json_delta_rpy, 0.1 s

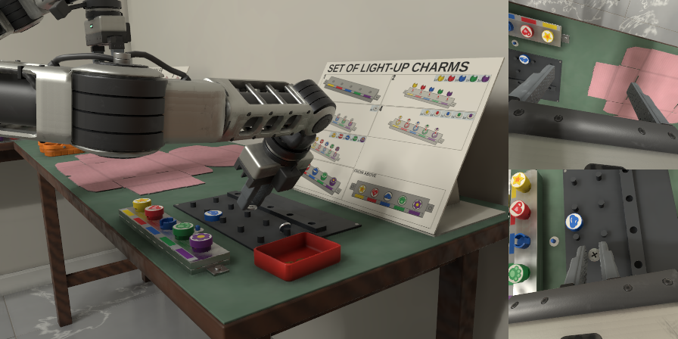R 532 -231 827, -7 64 -77, 99 10 0, 19. L 403 61 1021, 0 0 -100, 0 100 0, 110. Base. Camera 123 -877 1051, 53 82 -22, 84 -55 -3

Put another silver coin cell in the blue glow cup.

{"right": {"position": {"x": -21.5, "y": 6.5, "z": 6.9}, "rotation": {"roll": 0.2, "pitch": -0.2, "yaw": -1.1}, "grip": 0.15}}
